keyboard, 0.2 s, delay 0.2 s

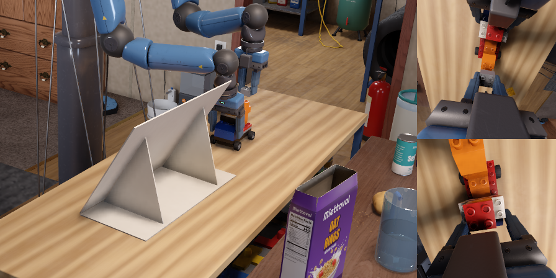R 109 771 1874, 10 98 19, 89 0 -46, 77. L 169 678 1987, 0 100 0, -88 0 48, 31. Base. Camera 1687, 3 39 92, 100 -7 0

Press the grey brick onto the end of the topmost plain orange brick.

R> f1 x24 L> x30
